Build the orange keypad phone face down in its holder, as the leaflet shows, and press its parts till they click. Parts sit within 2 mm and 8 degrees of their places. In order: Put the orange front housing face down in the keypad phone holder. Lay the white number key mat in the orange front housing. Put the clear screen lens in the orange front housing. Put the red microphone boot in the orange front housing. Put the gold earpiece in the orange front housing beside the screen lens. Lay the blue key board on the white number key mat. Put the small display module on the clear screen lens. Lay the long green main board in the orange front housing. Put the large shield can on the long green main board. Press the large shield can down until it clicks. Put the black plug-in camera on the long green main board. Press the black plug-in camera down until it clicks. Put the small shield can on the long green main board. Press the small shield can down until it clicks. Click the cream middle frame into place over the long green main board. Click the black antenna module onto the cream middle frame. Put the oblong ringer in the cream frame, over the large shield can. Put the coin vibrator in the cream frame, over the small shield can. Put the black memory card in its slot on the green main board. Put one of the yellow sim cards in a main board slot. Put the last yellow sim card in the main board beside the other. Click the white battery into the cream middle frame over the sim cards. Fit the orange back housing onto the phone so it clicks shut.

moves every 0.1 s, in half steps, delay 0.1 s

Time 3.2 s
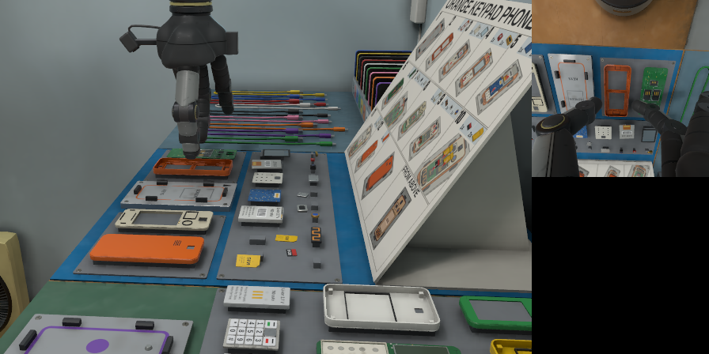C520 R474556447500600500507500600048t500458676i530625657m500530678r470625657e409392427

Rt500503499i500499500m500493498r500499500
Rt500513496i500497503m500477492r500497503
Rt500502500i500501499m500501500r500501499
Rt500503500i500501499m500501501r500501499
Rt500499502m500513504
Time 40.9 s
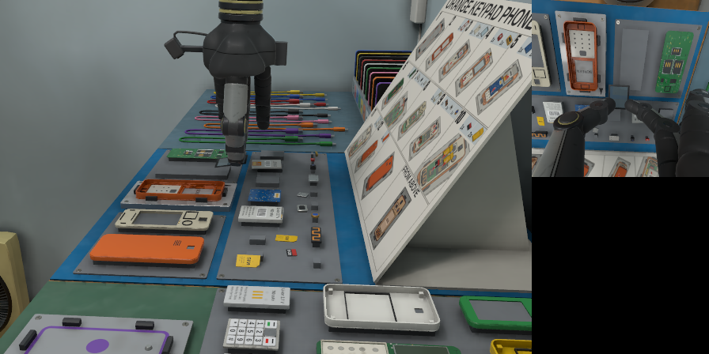C520 R487557435499600501506499600015t500480676i530616664m500518678r470616664e411400417

R455504436499502490500
R468508453500500494500
R483512476499500496500
R493514491
R499512502
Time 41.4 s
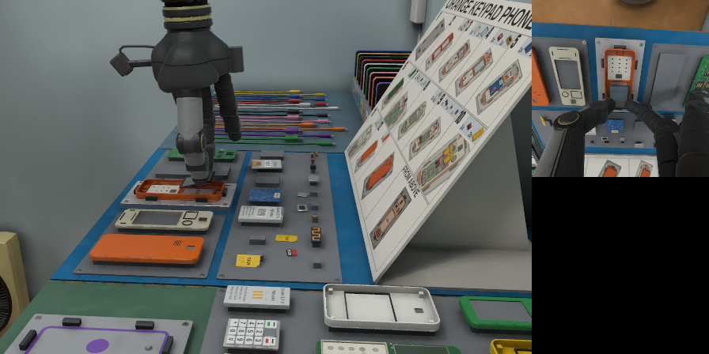C520 R478559423506600500507499600015t500480676i530616664m500518678r470616664e406396412

hold
R502502499
hold
R500500500
hold
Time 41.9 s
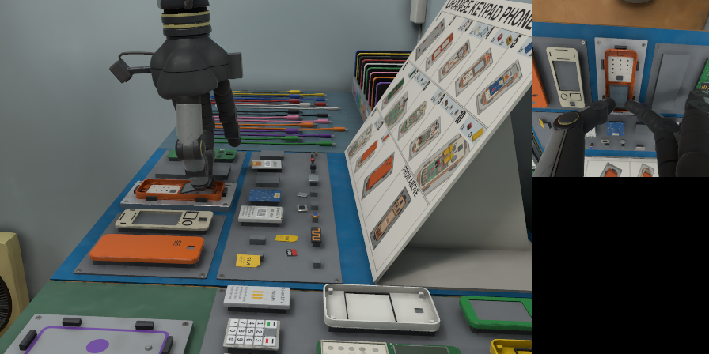C520 R478560423506600500507500600015t500480676i530616664m500518678r470616664e407397413

hold
hold
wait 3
R501500502
R501502504
R501502502
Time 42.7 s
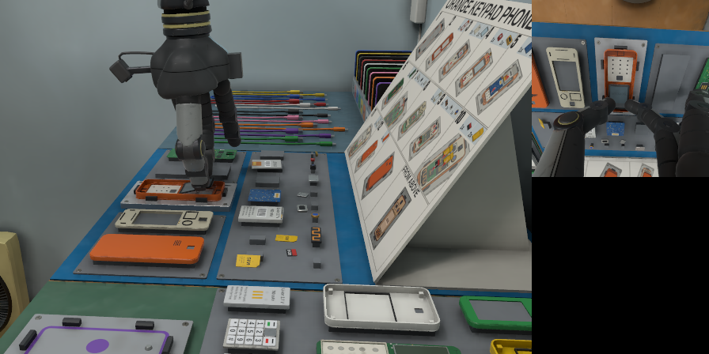C520 R478560423506600500507500600015t500480676i530616664m500518678r470616664e407397413

R499500498
hold
hold
hold
R501500502
hold
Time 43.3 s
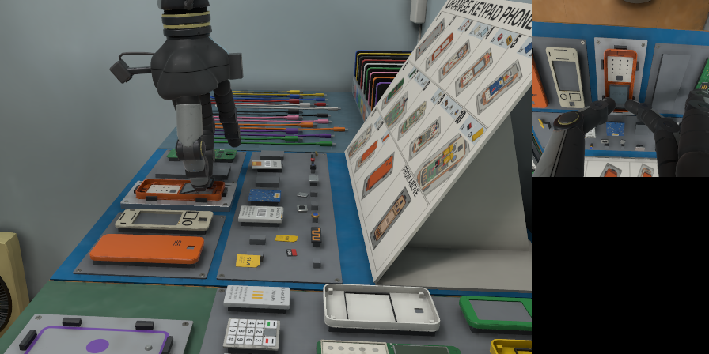C520 R478560423506600500507500600015t500480676i530616664m500518678r470616664e407397413

hold
hold
R499500498
hold
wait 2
R500504500
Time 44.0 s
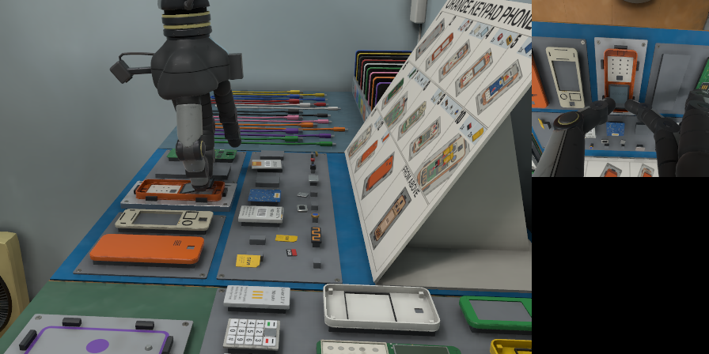C520 R478560423506600500507500600015t500480676i530616664m500518678r470616664e407397413

R500506500
hold
hold
R498500501
hold
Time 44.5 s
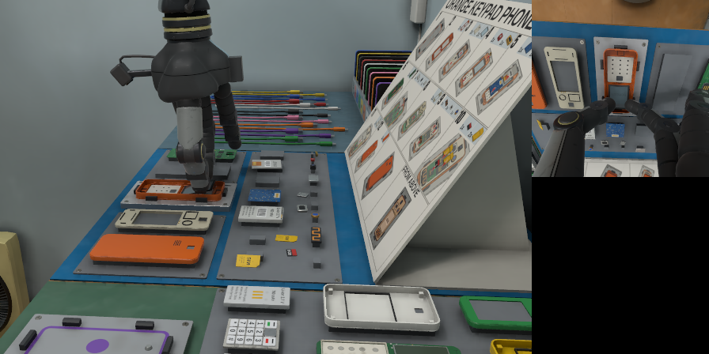C520 R478561423506600500507500600015t500480676i530616664m500518678r470616664e408397413

hold
hold
R498500501
R496500501499500498500
hold
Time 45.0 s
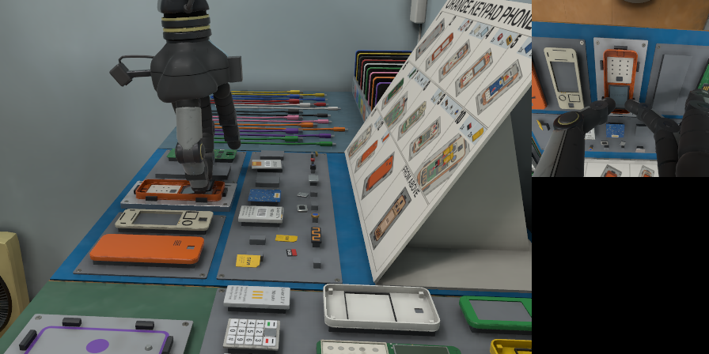C520 R478561423506600500507500600015t500480676i530616664m500518678r470616664e408397413

R498498501499500498500
hold
hold
Ri500505496r500505496
Rt500501500m500499500
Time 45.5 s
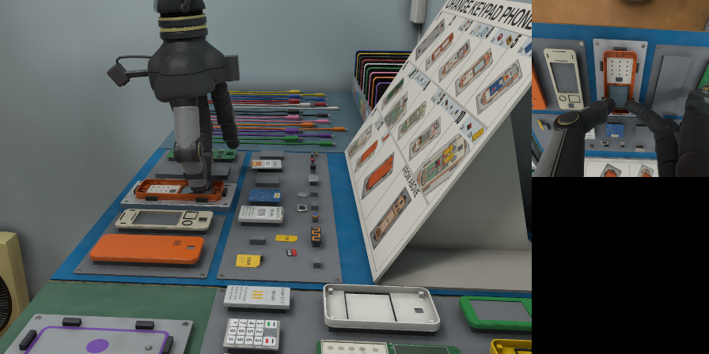C520 R478561423507600500507500600015t500480676i530616664m500517678r470616664e407396414

Rt500499500i500505496m500502500r500505496
Rt500498500i500505496m500503500r500505496
Ri500505496r500505496
Ri500504496r500504496
hold
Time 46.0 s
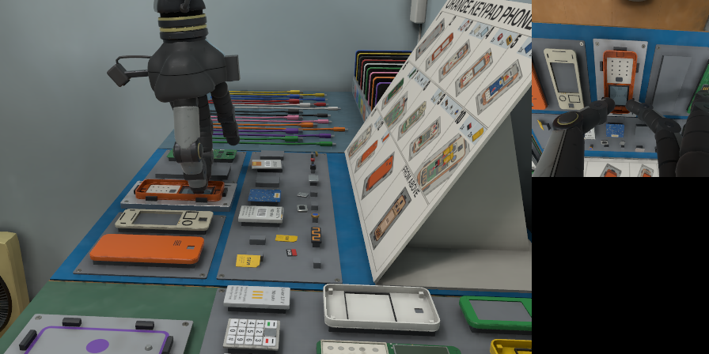C520 R478561423507600500507500600019t500478676i530623659m500520678r470623659e407396414

hold
hold
R500498500
R500494500
R500488500
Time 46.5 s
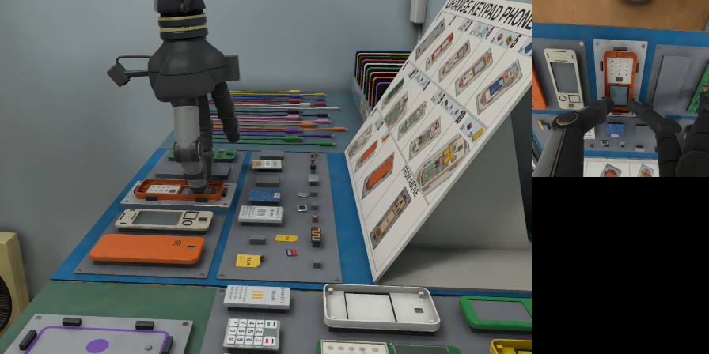C520 R478561423507600500507500600020t500478676i530625657m500520678r470625657e407396414

R500482500
R500480500
R500480500
R500484500
R500490500
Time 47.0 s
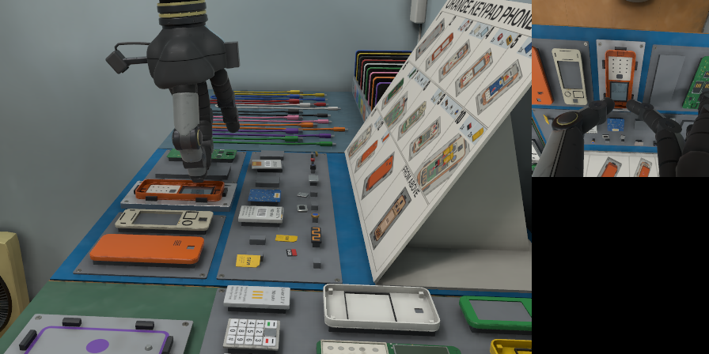C520 R478556423507600499507500600020t500478676i530625657m500520678r470625657e405394413

R500494500
R500498500
hold
hold
Rt500496501m500504501
Rt500479506m500520505
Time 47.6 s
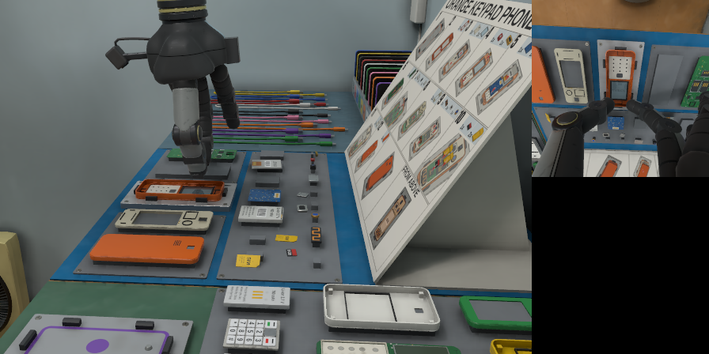C520 R478555423507600500507500600021t500477676i530625657m500521678r470625657e404393413

Rt500460507m500545506
Rt500443501m500558500
Rt500448495m500550495
Rt500466493
Rt500480494m500512496
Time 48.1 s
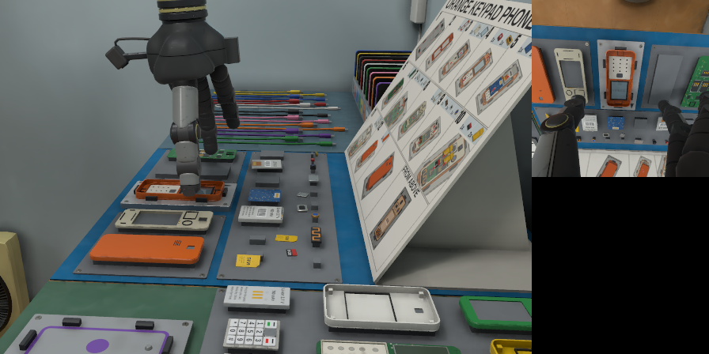C520 R478555423507600500507500600141t500419680i530625657m500584681r470625657e404393413

hold
Rt500496498
R508500506500498500500t500503500m500497500
R522500519500494500500t500507500m500493500
R535502528501492502500t500509500m500491500
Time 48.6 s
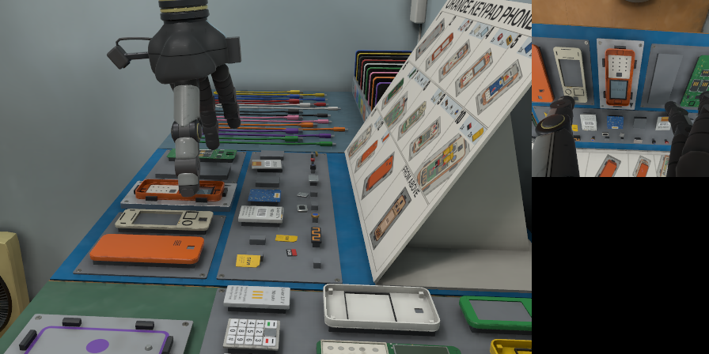C520 R479555424507600500506500600152t500410677i530625657m500588678r470625657e405393413

R540502531501492502500t500510499m500490499
R540502531501494502500t500509499m500490499
R538502533501492502500t500508499m500490500
R540502533501492502500t500507499m500490500
R540502531501492502500t500507500m500489500
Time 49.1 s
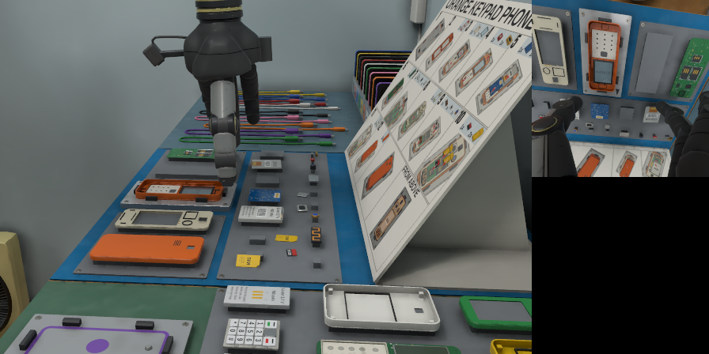C520 R490556433505600501498499600123t500425676i530625657m500570678r470625657e411400416

R540502531501492502500t500507500m500489500
R538502533501492502500t500507500m500489500
R540502533500492500500t500508500m500489500
R539502529500492500500t500509500m500489500
R539502529501492502500t500509500m500488498
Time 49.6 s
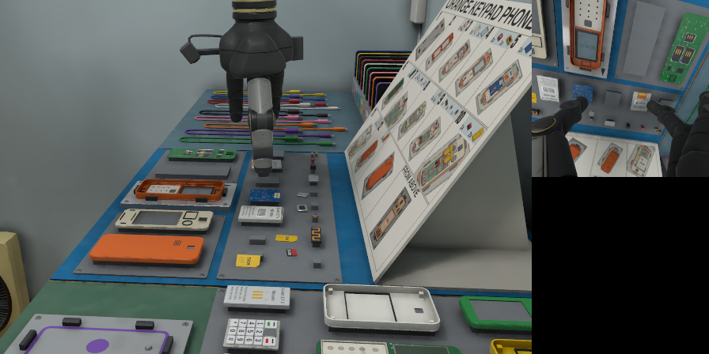C520 R500557441503600501491499600095t500435676i530625657m500553678r470625657e417407420

R538502531501492502500t500509500m500488493
R540502533501494502500t500509500m500489488
R540500533500494500500t500509500m500490485
R540502531501492502500t500509500m500490489
R540502531501492502500t500509496m500490494
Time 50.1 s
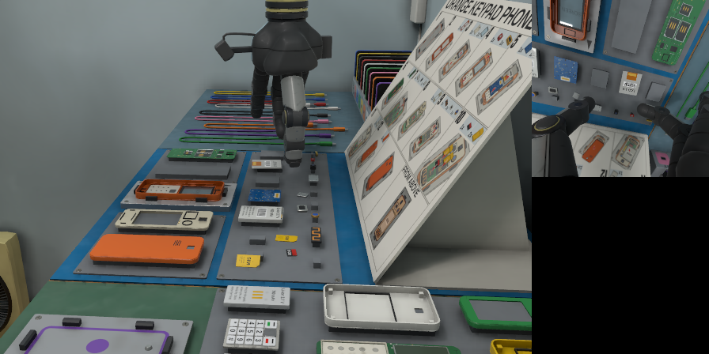C520 R510557449501600502484499599064t500447676i530625657m500534662r470625657e422415424

R538504531501492502500t500510491m500490498
R538504533500492500500t500511486m500490499
R535508528500492500500t500511485m500489500
R529512521t500510489m500490500
R516516514502498499500t500508495m500495500
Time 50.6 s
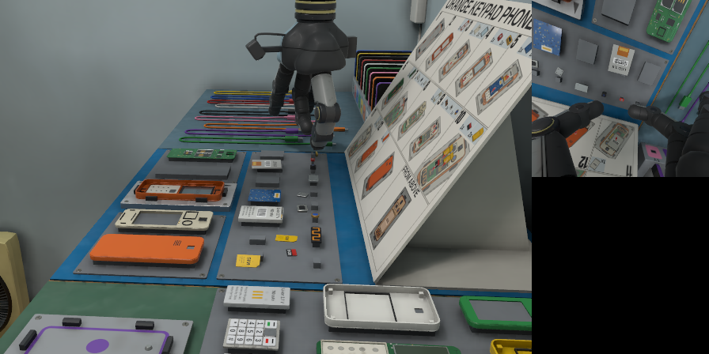C520 R518559456499600502478498598034t500463661i530625657m500520660r470625657e427422428

R508514506502498499500t500507499m500496500
R502510499t500506501
R499506498t500506501
Rt500507500
Rt500506500
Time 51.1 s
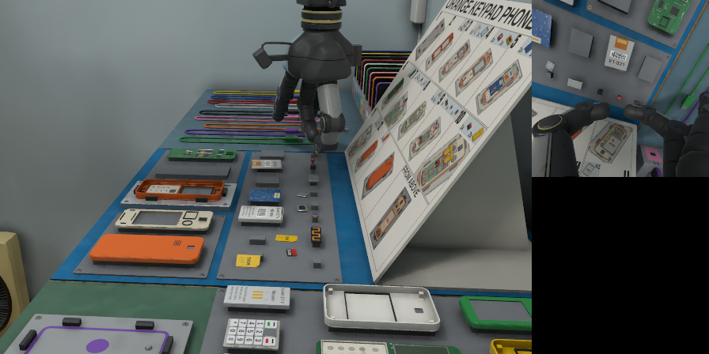C520 R520561457499600503477497597019t500473658i530625657m500515660r470625657e428426429

Rt500506500
R500500500t500505500
Rt500505500
Rt500501499m500498499
Rt500504497i500495504m500492496r500495504
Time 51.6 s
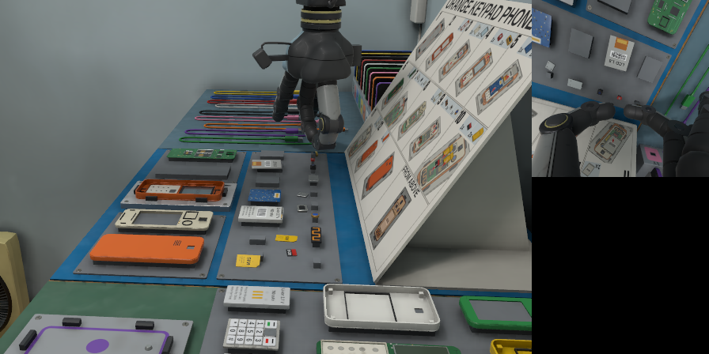C520 R520561457499600503477497597011t500481658i530625657m500515660r470625657e428426429

Rt500502500i500501500m500500501r500501500
Rt500503499i500498502m500497499r500498502
R500506500t500501501i500502498m500504502r500502498
R500516500500502500500
R500524500
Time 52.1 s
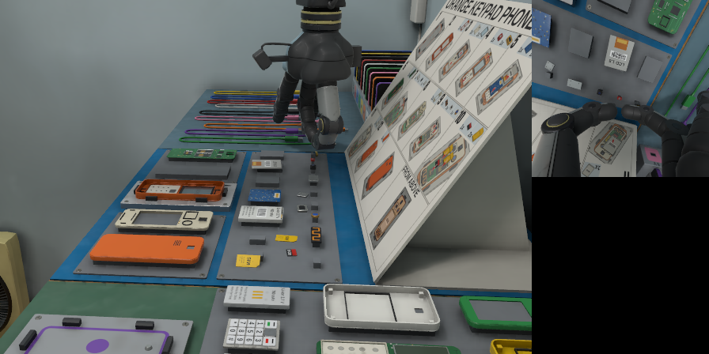C520 R520562457499600503477497597006t500483657i530623658m500512659r470623658e429426429

R500526500498502501500
R500522500
R501516502
R501508502
hold
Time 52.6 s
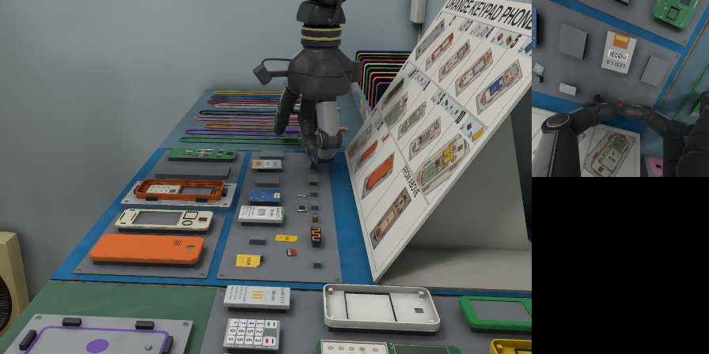C520 R520568457499600502478498598008t500483658i530624657m500514660r470624657e430430430

R500500500
R500500500
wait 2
Rt500504500m500497500
R500500500t500505500m500495500
Rt500505500m500495500
Rt500504500m500495500
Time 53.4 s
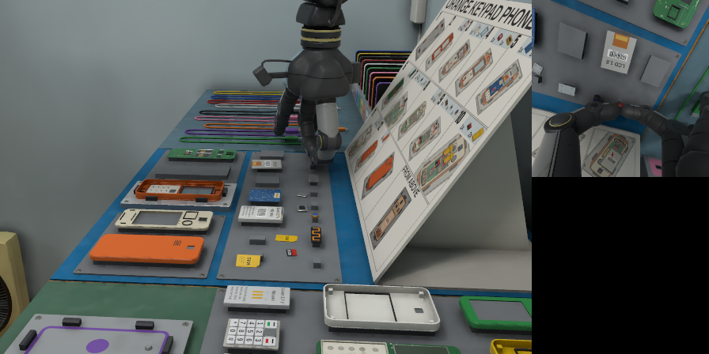C520 R520568457499600502478498598002t500486658i530624657m500511661r470624657e430430430

Rt500500499i500499501m500499499r500499501
Rt500499499i500498502r500498502
hold
Ri500497503r500497503
Rt500501500
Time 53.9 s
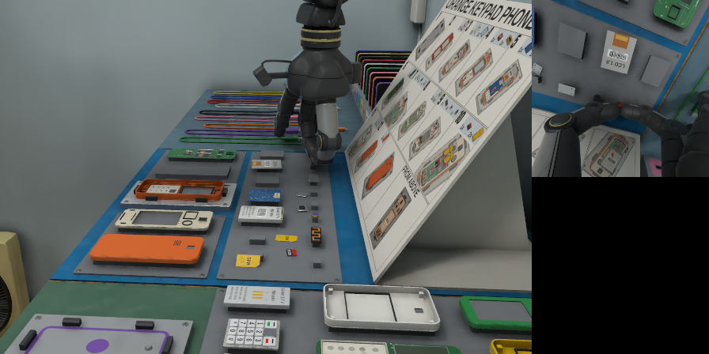C520 R520568457499600502478498598002t500486658i530623658m500511660r470623658e430430430

R500498500i500498502m500499500r500498502
R500494500
R500488500i500499501r500499501
R500480500i500499501m500498499r500499501
R486476494500502500500
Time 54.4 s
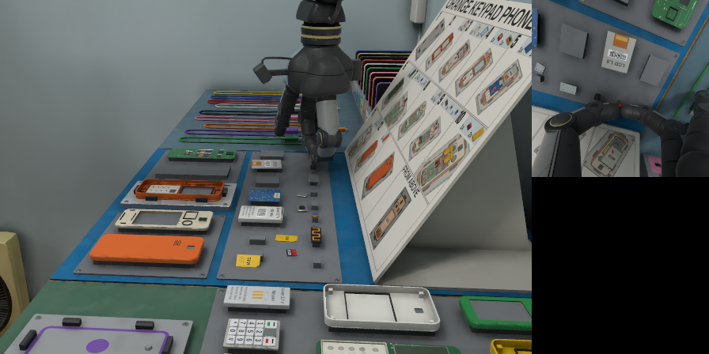C520 R520566457499600502478498598002t500486658i530620661m500511660r470620661e430429430

R464478481500506500500
R437484466500508500500
R416490452500510500500
R404496445501512502500
R400500445501514502500
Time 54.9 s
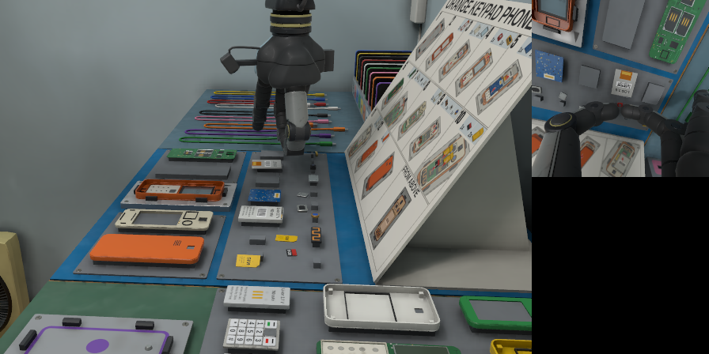C520 R506562450500600502484498599002t500486658i530620661m500511660r470620661e424417426

R400500446501514502500
R400500446501514502500
R400498445501512502500
R400500445501512502500
R400500445501514502500
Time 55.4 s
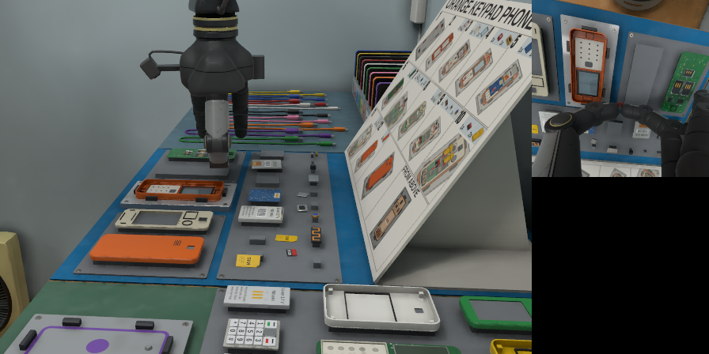C520 R478562434500600502498498600002t500486658i530620661m500511660r470620661e411400416

R400500446501514502500
R415502453499510502500
R439510465499508502500
R466516482
R485516492
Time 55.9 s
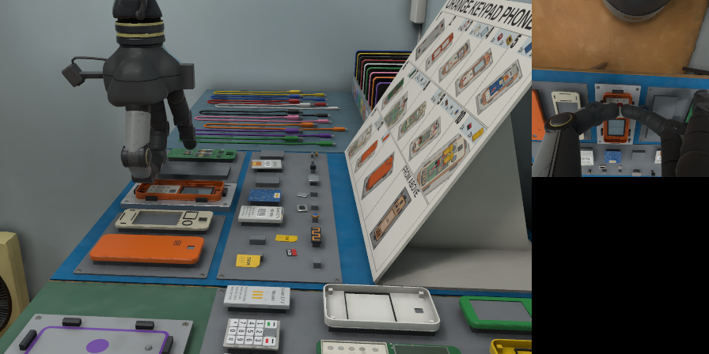C520 R460563424500600502506498600002t500486658i530620661m500511660r470620661e404393412

R495512497
R500508500
R502506501
hold
hold
